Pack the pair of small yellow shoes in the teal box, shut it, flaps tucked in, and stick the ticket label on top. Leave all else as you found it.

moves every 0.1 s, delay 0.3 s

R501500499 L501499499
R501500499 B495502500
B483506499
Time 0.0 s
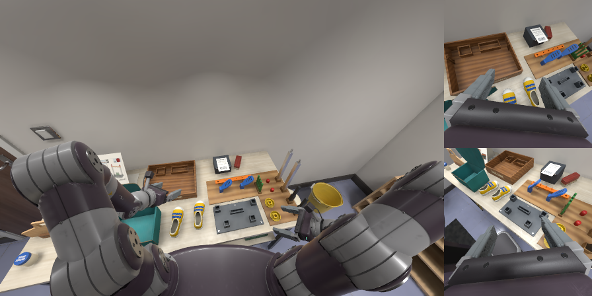C545 R563666313433561543554499584094e597563283 L441663345527568568593498464094e437557289

B469512499
B458518499
B453521500
B453520500
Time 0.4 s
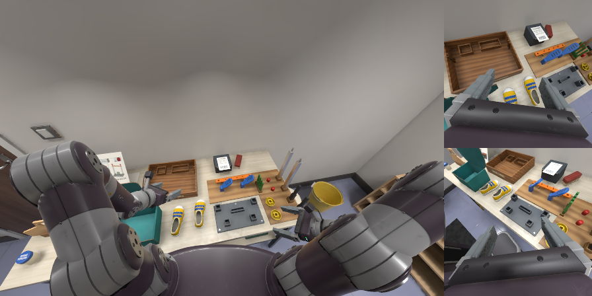C545 R562667310433562542553500585094e597563281 L441663342527569567593498464094e437557286

B458517501
L501503503 B468513501
B483508500
B495505501
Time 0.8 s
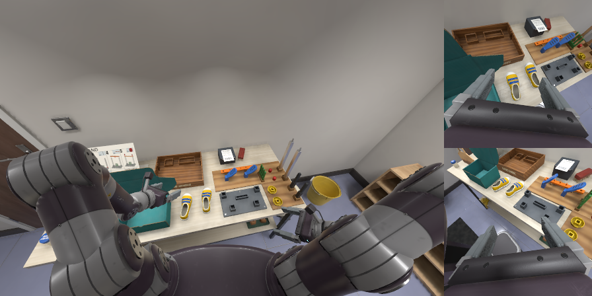C545 R562666311434561543554499584094e597563283 L441662343527568568593498464094e437557289

B499510504
B498521507
B495532511
B492542514
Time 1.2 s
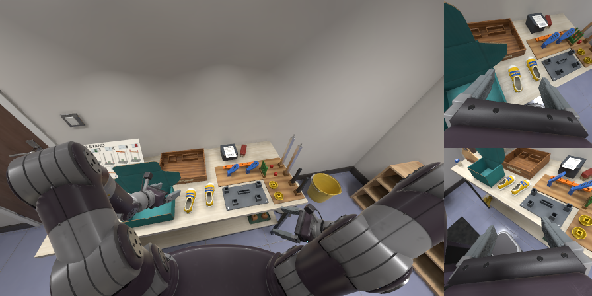C545 R562666311434561543554499584094e596563281 L441663343527568568593498464094e436557287

B489551517
B487557520
B487561521
B487562522
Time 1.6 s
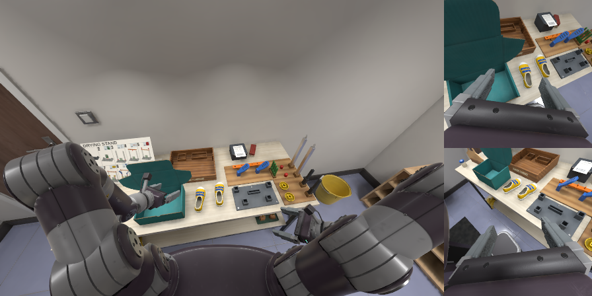C545 R561666309433561543554499584094e597562278 L439663341527568568593498464094e437557285

B487562522
B487561521
B488557519
B489550517
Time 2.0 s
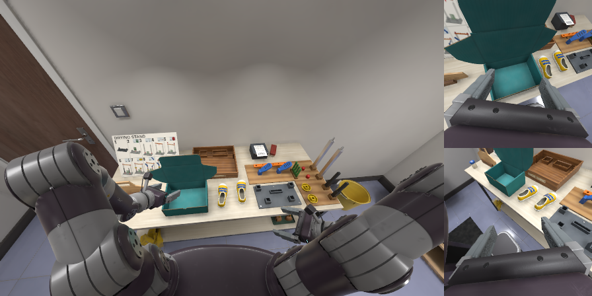C545 R562667310433561543554499584094e599563279 L441663342527568568593498464094e439557285

B491542515
B493533512
B495523508
B498511504
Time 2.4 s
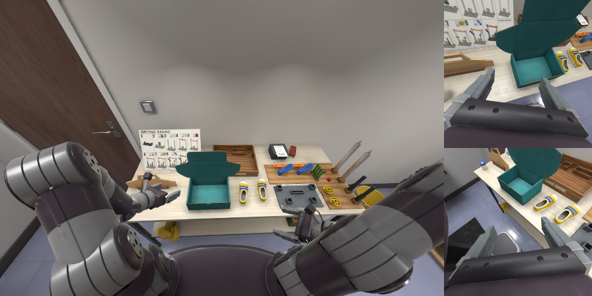C545 R562666310434561543554499584094e600563279 L441663342528568568593498464094e440557286

hold
hold
hold
hold
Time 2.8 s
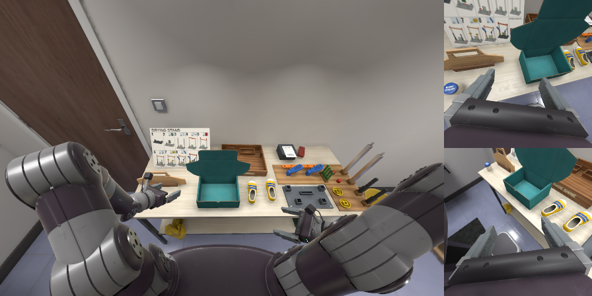C545 R563666310434561543554499584094e597563279 L442663342528568568593498464094e437557285

hold
R497504495500496498486 L500503494498504501500
R498509493499491496500 L504505490495508504500
R499516489497483493500 L508509484492514507500
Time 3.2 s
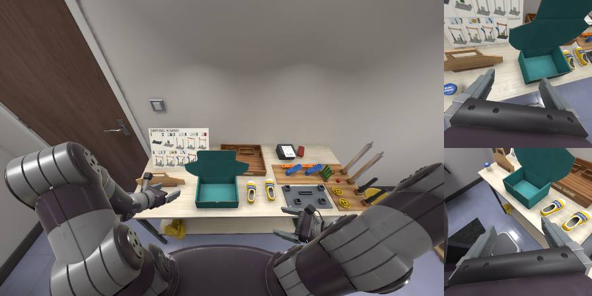C545 R561667310433561543554499584094e595563279 L440663342527568568593498464094e434557284

R500522484496476490500 L509512477489521510500
R501525484497473488500 L505512473487525512500
R504526486498472486500 L501512472487526514500
R509525490499471485500 L496512473489527514500
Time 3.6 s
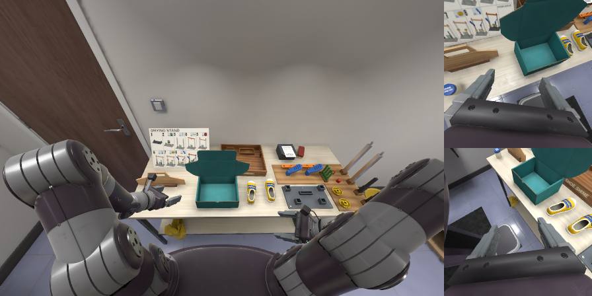C545 R561672306432568528536498593080e595564283 L443665337532576556586501449094e436555285

R512525495501471485500 L492511475491528514500
R514525501503472485500 L489511478493529515500
R516524507504472485500 L487510482495529515500
R516523515505472484500 L485510486496529514500
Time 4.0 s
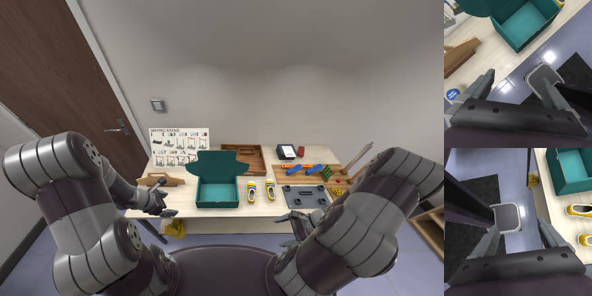C545 R564683302442581498492497600080e592567293 L443670325531591528558505419094e437552286

R514522523507473484500 L483510490497530513500
R510520531510474485500 L482509494498530513500
R506519536512474486500 L482508498500530512500
R500517541513475486500 L484508502502530511500
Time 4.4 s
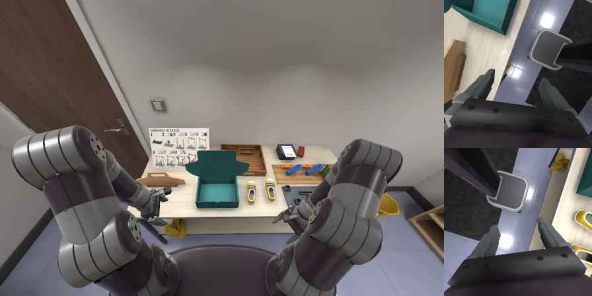C545 R570693307467593484450497587080e585571304 L437674319518598510516507402094e437552290

R494516544513477487500 L485508506502530511500
R488514545514479489500 L487508510503530510500
R483511546516481491500 L490508513504531509500
R478507546516482493500 L493506515505531508500
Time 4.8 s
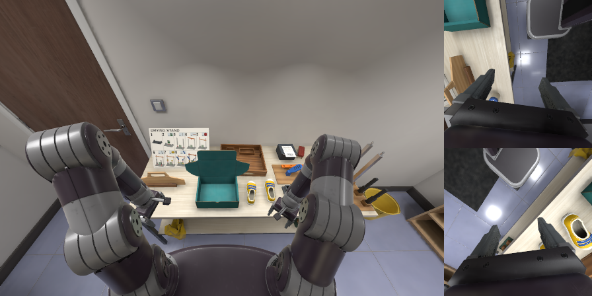C545 R572701325493599493420499560080e574575314 L430676320503600505469506405094e437553293

R474504544515483494500 L496505516506531507500
R471502540515485495500 L500505518506532506500
R471501534514487496500 L504505519507532505500
R478501524510491498500e487510507 L509505519507531504500e503512512
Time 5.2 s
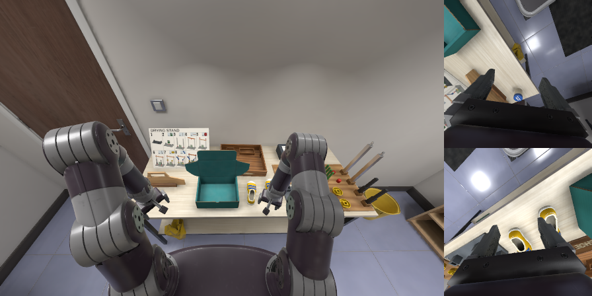C545 R563705346505599515406500534080e561579322 L426679326494599512428504430094e438555298

R486501514506495499500e490509508 L513506518507531503500e503512514
R494501505e495506507 L518506516507531502500
R499500501501499500500e500506505 L521506514507531501500
Re502506503 L522507512507531500500
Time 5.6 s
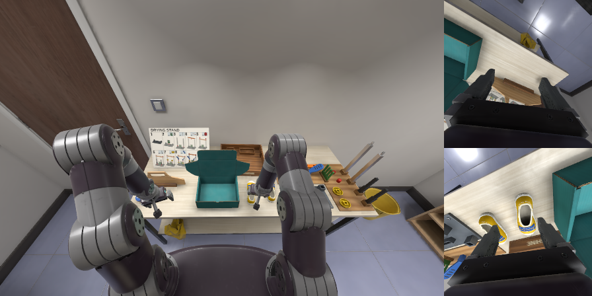C545 R552705360506595532401500517080e550581325 L429680336496597524404503473094e439557299

L523506509506528500500
L518505505505520500500
L512504502503513499500
L506502499502506499500
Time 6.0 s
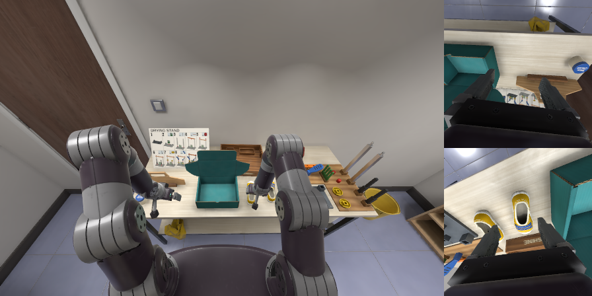C545 R551706361506594534401501515080e548583326 L437683343508594533402501520094e438561304

R501501498
L500502497500500500500
L501502498
L501501498
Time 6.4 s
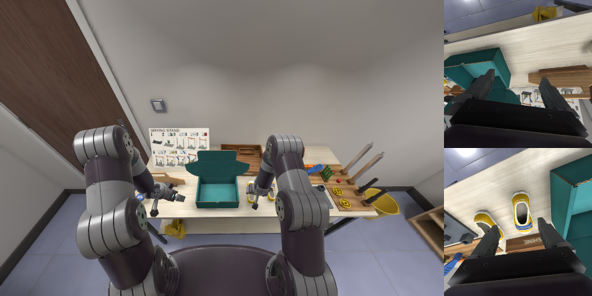C545 R551706361506594534401500515080e548583326 L441684345514593535407500536094e439563306

hold
hold
hold
R501501497 L501502497
R502501496 L502503496
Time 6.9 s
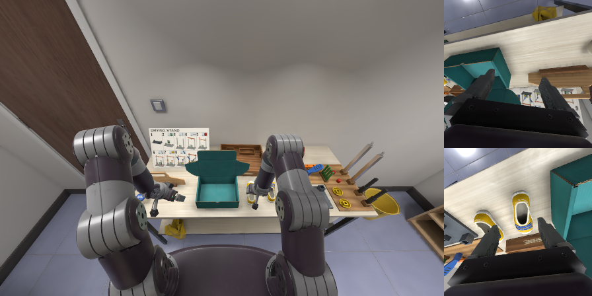C545 R551706361506594534401500515080e548583326 L441684345514593535407500536094e439563306

hold
hold
R498505499501501500505
R495510501
R494518503500501500500
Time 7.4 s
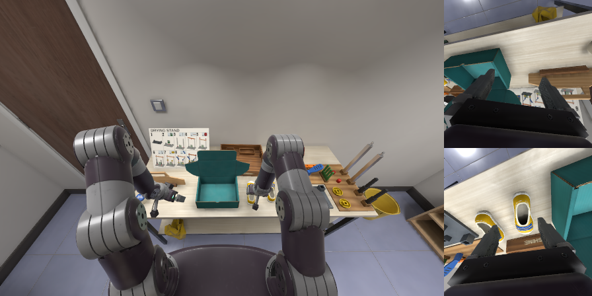C545 R551706360506594533401500515080e548583326 L442685344514593535407500536094e439563306

R494525506
R497529508500501501500
R500529508
R502524506 L501501497
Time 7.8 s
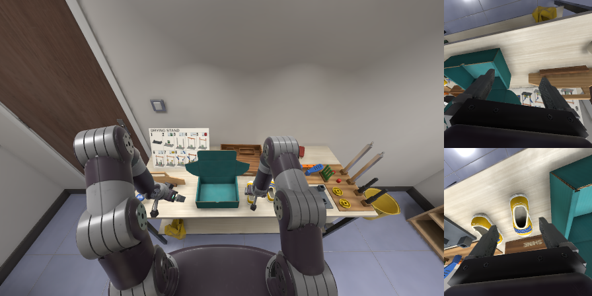C545 R549710362506594534401500517085e546587328 L442684344514593535407500536094e439563306

R502519504
R501512503
R501507501
hold
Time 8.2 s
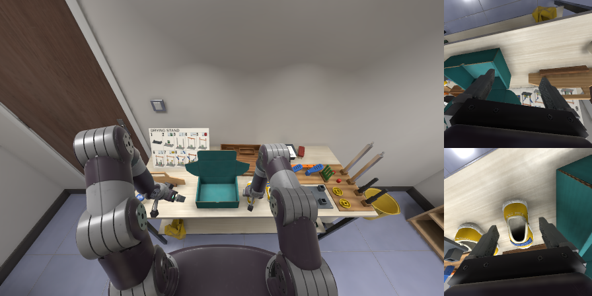C545 R548722365506594533402500518085e546599332 L442684344514593535407500536094e439563306

hold
hold
R501500498500500500460
R501500498500500500460
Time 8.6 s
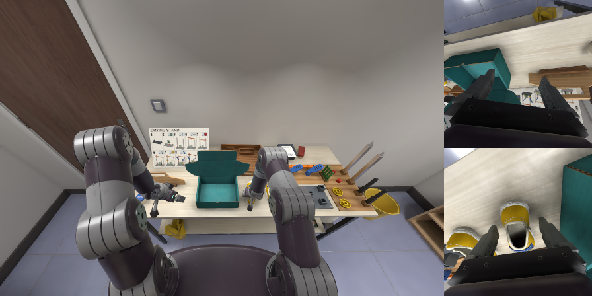C545 R549726367506594534402500518085e546603333 L442684344514593535407500536094e439563306

R501501498500500500460
R500501498501500500478
hold
R501502499
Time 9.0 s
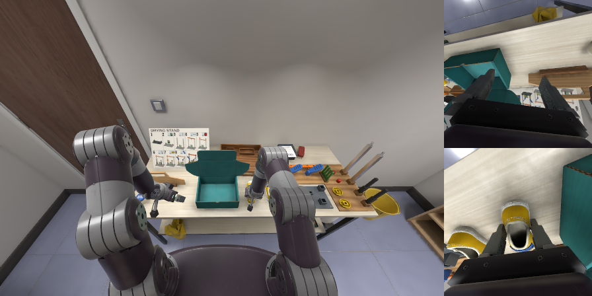C545 R549725367506594534402500518050e546602333 L442684344514593535407500536094e439563306

hold
hold
R501497499
R501490499500499499500
R499477498500496499500
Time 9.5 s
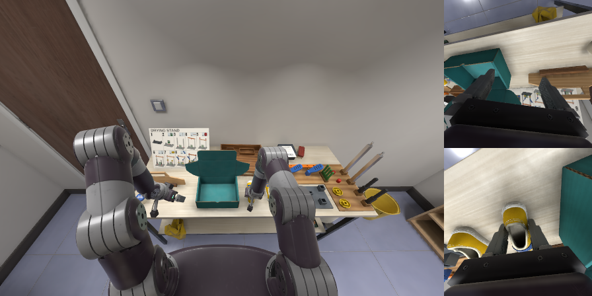C545 R549725367505594534402499518044e546602333 L442684344514593535407500536094e439563306

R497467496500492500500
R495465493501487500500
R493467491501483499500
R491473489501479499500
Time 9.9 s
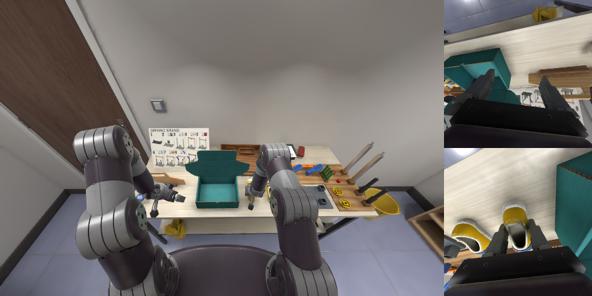C545 R548718366505594534401500513044e546597331 L442684344514593535407500536094e439563306

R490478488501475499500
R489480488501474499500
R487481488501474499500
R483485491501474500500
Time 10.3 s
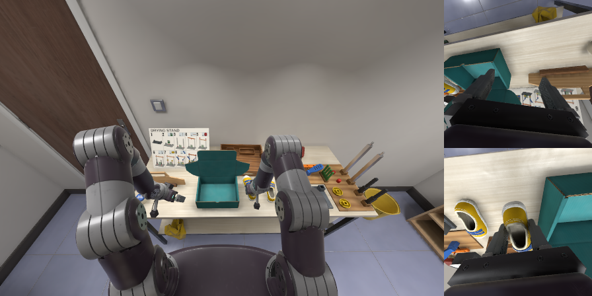C545 R545705363496593536401502485044e547584326 L442684344514593535407500536094e439563306

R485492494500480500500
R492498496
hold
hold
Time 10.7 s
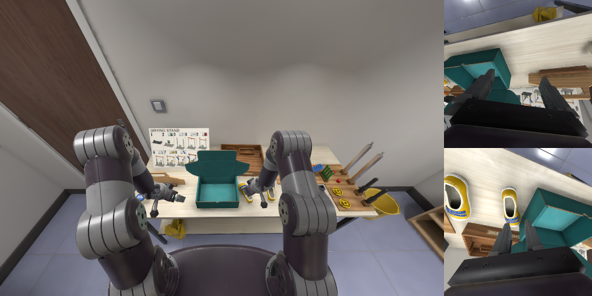C545 R539697360484593534414504449030e549576321 L442684344514593535407500536094e439563306

R503505498500502500540
R506511499499504500540
R510520501498508501538
R513528503498510502500
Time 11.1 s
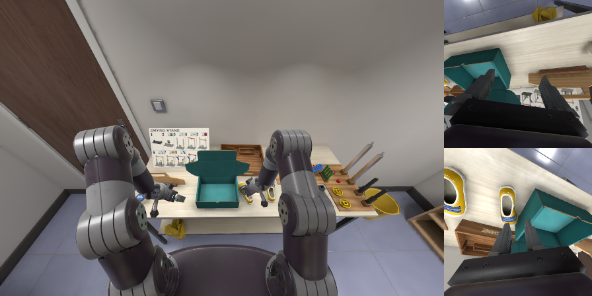C545 R538696359484593533416504446030e548575321 L442684344514593535407500536094e439563306

R511533504499510502500
R507535506499508501500
R502535507
R498532507
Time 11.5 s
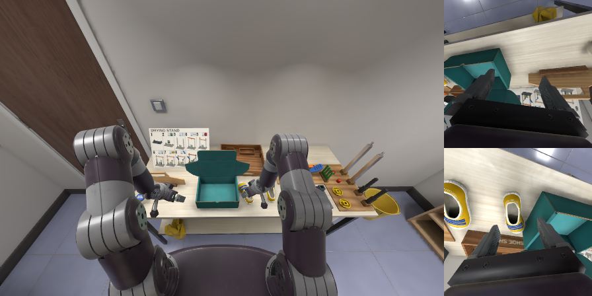C545 R543706361486594532410501456079e551582325 L442684344514593535407500536094e439563306

R496527506
R497521505
R498513502
R498507499
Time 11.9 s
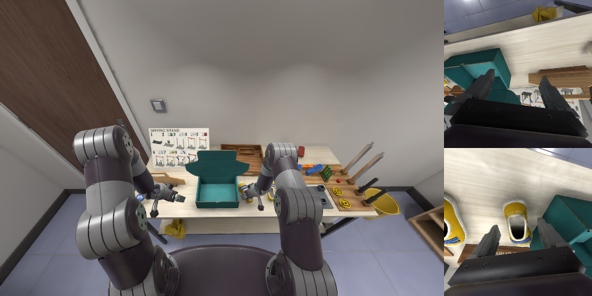C545 R543721365487594531408500461079e551596331 L442684344514593535407500536094e439563306

R499503498
hold
hold
hold
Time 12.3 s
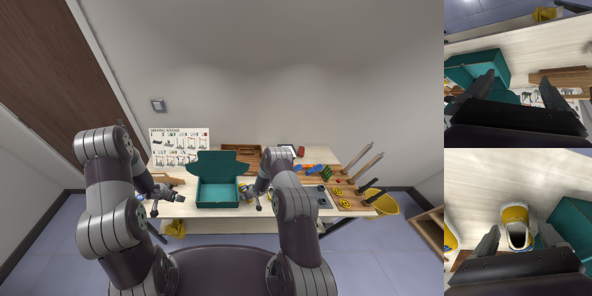C545 R542726367487594531408500461079e550603333 L442684344514593535407500536094e439563306

hold
R499501498
R498501498
hold
R499500497
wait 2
R500501497500501500460
